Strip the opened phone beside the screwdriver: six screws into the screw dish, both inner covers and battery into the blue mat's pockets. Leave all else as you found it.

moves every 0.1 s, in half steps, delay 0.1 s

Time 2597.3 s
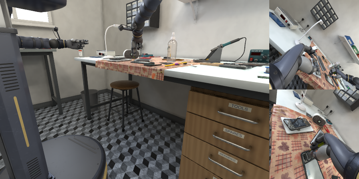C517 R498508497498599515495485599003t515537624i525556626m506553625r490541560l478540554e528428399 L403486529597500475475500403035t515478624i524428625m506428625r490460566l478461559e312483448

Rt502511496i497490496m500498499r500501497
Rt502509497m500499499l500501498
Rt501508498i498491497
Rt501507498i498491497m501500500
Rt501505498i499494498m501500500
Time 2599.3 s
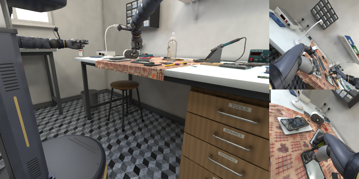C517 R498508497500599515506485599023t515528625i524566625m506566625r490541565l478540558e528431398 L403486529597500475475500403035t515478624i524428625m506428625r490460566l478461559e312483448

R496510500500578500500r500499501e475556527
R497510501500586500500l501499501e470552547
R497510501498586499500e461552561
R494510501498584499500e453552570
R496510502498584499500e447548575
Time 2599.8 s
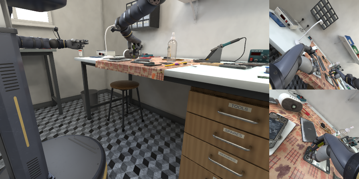C517 R497508497509599511571486569023t515528625i524566625m506566625r490540566l479539560e521445407 L403486529597500475475500403035t515478624i524428625m506428625r490460566l478461559e312483448

R496510502498586499500e440544575
R496510502498582499500e437536571
R497510501497568501500
R499510502497550501500
R498510499497526501500
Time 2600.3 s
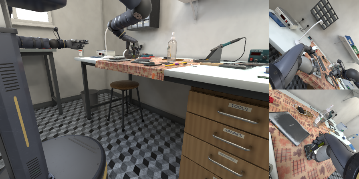C517 R497508498514599503599486505023t515528625i524566625m506566625r490540566l479539560e506454425 L403486529597500475475500403035t515478624i524428625m506428625r490460566l478461559e312483448

hold
hold
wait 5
Rt500505500i500496500m500496500
Rt500506500i500495500m500495500
Rt500506500i500495500m500495500
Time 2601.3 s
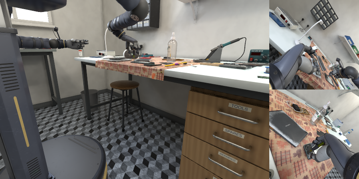C517 R496508498514599501599486498021t515529625i524565625m506565625r490540566l479539560e503456428 L403486529597500475475500403035t515478624i524428625m506428625r490460566l478461559e312483448

Rt500506500i500495500m500495500
Ri500495500m500495500
Rt500502499i499499499m500499499
Rt501508497i499497499m500497498r500501499l500500499
Rt502515495i498494498m500494497r500500497l500500497
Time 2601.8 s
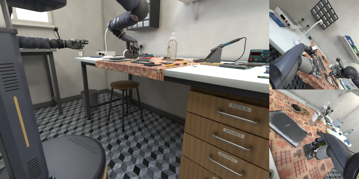C517 R496508498514599501599486498007t515536625i524558625m506558626r490540566l479539560e503456428 L403486529597500475475500403035t515478624i524428625m506428625r490460566l478461559e312483448

R502510497t502518493i499491497m500492497l501500497
R502512497r500500497
R504514498i498491497r500500497l501501497
R504514498500496500500t502517494i498492497
R502514497500490500500r500500497l500500498
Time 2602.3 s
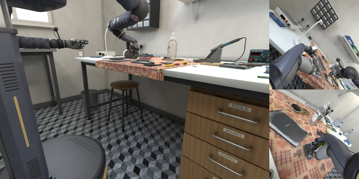C517 R496508498514599501599486498004t515538624i524557625m506557624r491540562l479539556e503456428 L403486529597500475475500403035t515478624i524428625m506428625r490460566l478461559e312483448

R502514497497484501500r500500497l500500498
R502514497497482501500
R503514495497478501500
R503514495499472502500t501517493r499501498l500501498
R503514495500468500500
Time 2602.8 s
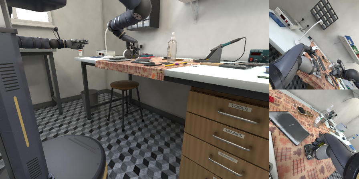C517 R496508497514599503598485513004t516538624i524557625m506556624r491540558l479540553e507455424 L403486529597500475475500403035t515478624i524428625m506428625r490460566l478461559e312483448

R503514495498466499500e527484472
R505514496497462501500
R505514496497460501500i498491497r500502499l500501499
R505512496499460502500
R505514496499460502500
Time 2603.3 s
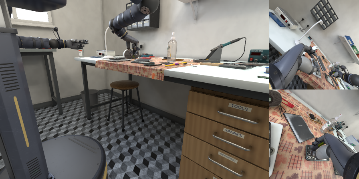C517 R497508497513599508588485545003t517539624i524558625m506555624r490541557l478541551e514450416 L403486529597500475475500403035t515478624i524428625m506428625r490460566l478461559e312483448

R505514496498460499500t498517494m500497499r500501500
R505514496498460499500e524478466
R505514496499460502500
R505514496499460502500
R506514494498460499500t497515494i498492497
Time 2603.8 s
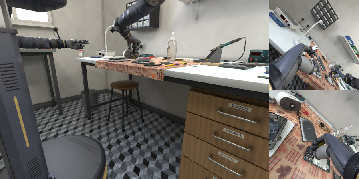C517 R497508497509599512566485574003t517539624i524558625m506555624r490543556l478542551e521445407 L403486529597500475475500403035t515478624i524428625m506428625r490460566l478461559e312483448

R505514496498460499500t497514494
R505514496497460501500t496513495m500497499
R505512496499460502500i499492497
R505512496499460502500t498514495m500496498e513474484
R504512498497462501500e510474492
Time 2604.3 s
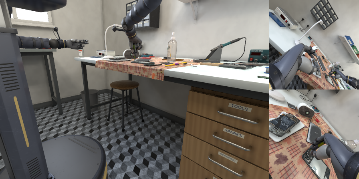C517 R497508497504599515533485593003t515539624i524558625m506556625r490543556l478542551e525439399 L403486529597500475475500403035t515478624i524428625m506428625r490460566l478461559e312483448

R504512498497468501500e508478495
R504512498500472500500e507478497
R504512498500476500500
R504512498497478501500
R504512498497482501500
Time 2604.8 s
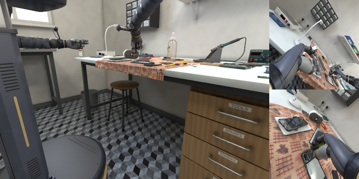C517 R498508497500599515505485599003t514539624i525557625m506557625r490543556l478542551e527432398 L403486529597500475475500403035t515478624i524428625m506428625r490460566l478461559e312483448

R501512498499488502500t501514495m500493497
R501512498500494500500
hold
hold
R501508498
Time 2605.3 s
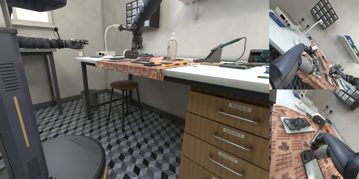C517 R498508497498599515495485599003t514539624i525557625m506557625r490543556l478542551e528429399 L403486529597500475475500403035t515478624i524428625m506428625r490460566l478461559e312483448

R503506499
R502502501
R502498501
R499494502t502514495
R499490502t502509497i498495498m500496498
hold
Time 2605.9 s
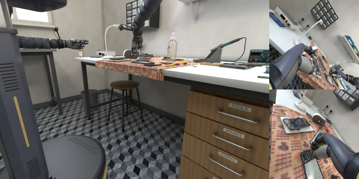C517 R498508497498599515495485599003t514539624i525557625m506557625r490543556l478542551e528428399 L403486529597500475475500403035t515478624i524428625m506428625r490460566l478461559e312483448

hold
Ri498494498
hold
hold
hold
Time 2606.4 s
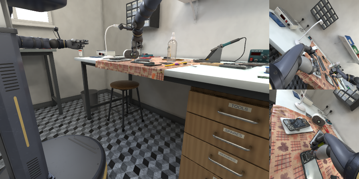C517 R498507497498599515495485599004t515539624i524558625m506557625r490543556l478542551e528428399 L403486529597500475475500403035t515478624i524428625m506428625r490460566l478461559e312483448

hold
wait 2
R498500499499514502500
R498500499499528502500
R499500502500534500500
R499498502500534500500
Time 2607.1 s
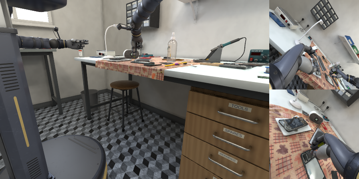C517 R498507497500599514509486599004t515539624i524558625m506557625r490543556l478542551e528431398 L403486529597500475475500403035t515478624i524428625m506428625r490460566l478461559e312483448

R497500501500534500500
R499500502501536498500
R499498502500536500500e490518520
R496498502500534500500
R496500502500534500500
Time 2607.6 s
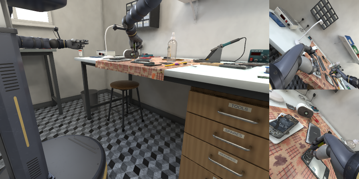C517 R498506497504599514542486590004t515539624i524558625m506557625r490543556l478542551e525438400 L403486529597500475475500403035t515478624i524428625m506428625r490460566l478461559e312483448

R497502501500534500500
R499500502498534499500
R499500502498534499500
R499500502500534500500t502510497i498492498m499495498e484512532
R497500501500534500500t502509497
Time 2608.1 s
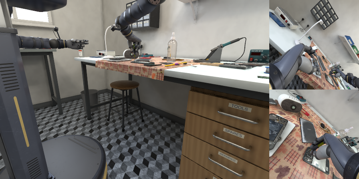C517 R497507498508599511569486571004t515539624i524558625m506557625r490543556l478542551e521444407 L403486529597500475475500403035t515478624i524428625m506428625r490460566l478461559e312483448

R498500503500534500500
R498500503500534500500i498494497m500497499
R497500501499534502500t501508497m501498499
R497500501499534502500t501507498i499495498
R499500502498534499500i499494498
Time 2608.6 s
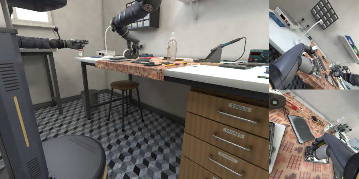C517 R497507498510599508588487545004t515538624i524558625m506556625r490543556l478542551e516448415 L403486529597500475475500403035t515478624i524428625m506428625r490460566l478461559e312483448

R499500502498534499500t501510497i499492498m500496499e478508534
R499500502500534500500i498493498m500497499
R499500502500532500500t501509497
R499500502500518500500t501507498i498495498
R500500500500506500500t500506498m500498499l500500501
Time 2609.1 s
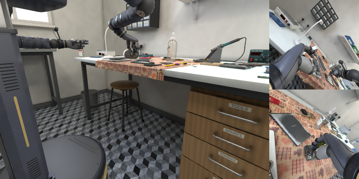C517 R497507498512599504598487516004t515538624i524557626m506556625r490543556l478542551e509452424 L403486529597500475475500403035t515478624i524428625m506428625r490460566l478461559e312483448

Rt500505498i499496498m500499499
Rr500500501
Rr500499502l501499502
Rt501508498i499494498m500497499r500499501l501499501
Rt501511497i498493498m500496498l501500500
Rr500501498l500501499
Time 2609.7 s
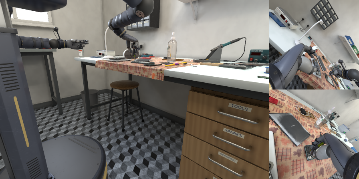C517 R497507498512599504598487515004t515538624i524558625m506557625r490542558l478541552e508452424 L403486529597500475475500403035t515478624i524428625m506428625r490460566l478461559e312483448

hold
Rt501508497
Rt501507498i499494498m500497499
Rt500506498i499495498m500498499
Ri499494498
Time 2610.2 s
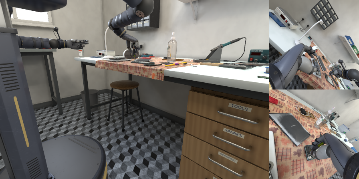C517 R497507498512599504598487515004t515538624i524558626m506557625r490543556l478542551e508452424 L403486529597500475475500403035t515478624i524428625m506428625r490460566l478461559e312483448

Rt500506498i499495498
hold
Rt501505498r500500501
R500500500500496500500t501506498
R500500500500482500500t501507498i498495498r499500500
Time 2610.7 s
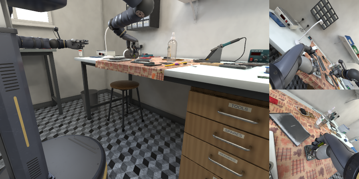C517 R497507498512599504598487516004t515538624i525557625m506557625r490543557l478542551e508452424 L403486529597500475475500403035t515478624i524428625m506428625r490460566l478461559e312483448

R499500497500470500500t501509497i498494498m500497499
R500500496500464500500t501510497i498493498
R500498496500462500500m500496499r500500499
R500500496500462500500m500496498e527480470
R502500497500464500500t501509497m500497498
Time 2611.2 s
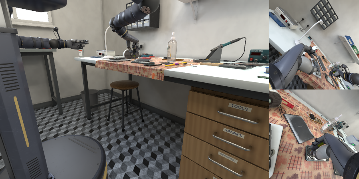C517 R497507498511599507589487544003t515538624i524557626m506556625r490543556l478542551e514450418 L403486529597500475475500403035t515478624i524428625m506428625r490460566l478461559e312483448

R501500498500464500500t501507498i499494498
R499500497500464500500t500506498i499495498m500498499
R500500496500464500500
R500500496500464500500e519478470
R501500498502474501500
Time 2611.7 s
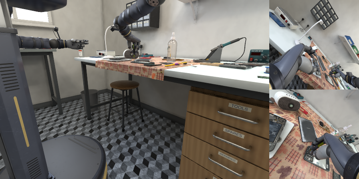C517 R497507497508599510568487572004t515538624i525557625m506557625r490543556l478542551e520445409 L403486529597500475475500403035t515478624i524428625m506428625r490460566l478461559e312483448

R501502498502484501500t501507498i498495498
hold
R500500500500498500500
Rt501508498i498494498
Rm500497499
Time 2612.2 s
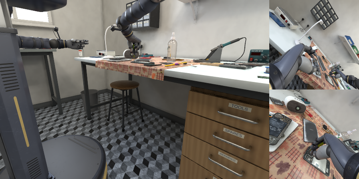C517 R497507497507599512560487579004t515538624i524558625m506557625r490543556l478542551e522442405 L403486529597500475475500403035t515478624i524428625m506428625r490460566l478461559e312483448

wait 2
Rt501506498i499494498m500498499
Rt501505498i499495498
Rm500499499r500500501
Rl501499501
Rt500507498i499494498m500498499
Rt501510497i499493498m500496499
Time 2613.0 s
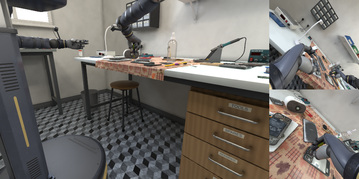C517 R497507497507599512560487579004t515538624i524558625m506557625r490543557l478542552e522442405 L403486529597500475475500403035t515478624i524428625m506428625r490460566l478461559e312483448

Ri498492497m500496498r500500499l500501499
R501500498t501511496
Rt501510497
Rt501509497i498493498m500497499
R500502500r500501499
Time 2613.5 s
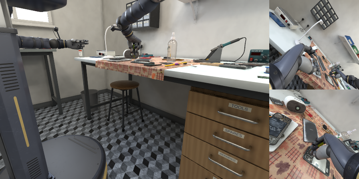C517 R497507497507599512560487579003t515539624i524557625m506557625r490543556l478542551e522442405 L403486529597500475475500403035t515478624i524428625m506428625r490460566l478461559e312483448

R500504500t501510497
R500504500m500496498
hold
Rt501508498i499494498m500497499
Rt501507498m500498499
hold
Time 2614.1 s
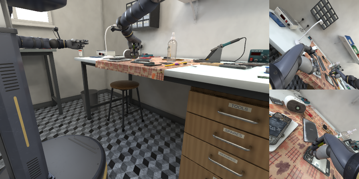C517 R497508497507599512560486579004t515539624i524558626m506557625r490543556l478542551e522443405 L403486529597500475475500403035t515478624i524428625m506428625r490460566l478461559e312483448

Rt501506498i499495498
Rt500505498i499496498m500499499r500499501
Rt500504499l501499501
Rt501505498
Rt501510497i498493498m500496499
Rt502514495i498491497m500494498
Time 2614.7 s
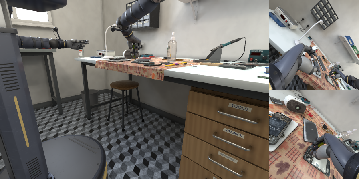C517 R497508497507599512560486579004t515538624i524558625m506557625r490542557l479541552e522443405 L403486529597500475475500403035t515478624i524428625m506428625r490460566l478461559e312483448

Rt502515495i498490497l500501500
Rm500494497r500501499l500501499
Rt501512496i498492497m500495498
R500498500t501510496i498493497m500496498
R499494502t501508498i498494498m500497499
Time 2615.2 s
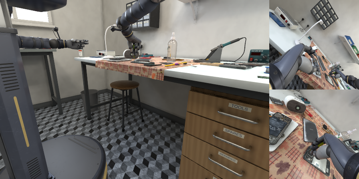C517 R497508497507599512560487579002t515539624i525557625m506556625r490543556l478542551e522443405 L403486529597500475475500403035t515478624i524428625m506428625r490460566l478461559e312483448

Rt501507498i498495498m500498499
Ri498494498
Rt501507498i498495498
Rt501506498i499495498
R500504500t501505498m501498499r500499501l500499501
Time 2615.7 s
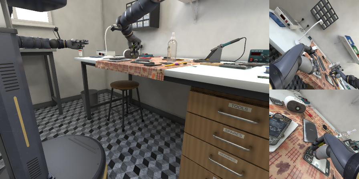C517 R497507497507599512560487579004t515539624i524558625m505557625r490543556l478542551e522442405 L403486529597500475475500403035t515478624i524428625m506428625r490460566l478461559e312483448

R500506500
R500504500t500506498
Rt501510497i498493498m500497499
Rt501512496i498492497m500495498r499501499
Rt501509498i498494498m500497499l500501499
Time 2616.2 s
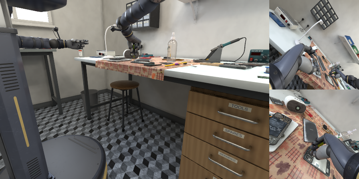C517 R497508497507599512560486579003t515538624i524557625m506557625r490542557l478541552e522443405 L403486529597500475475500403035t515478624i524428625m506428625r490460566l478461559e312483448

R500502500t501508498
Rt501507498
hold
Rt501506498i499495498m500498499
Rl501500501
Rt501505498r500500501l501499501
Rt501506498r500499501
Rt501507498i498494498m500497499
Rt501511497i498493498m500496498r500500499
Rt501512496i498492497m500495498l500501499
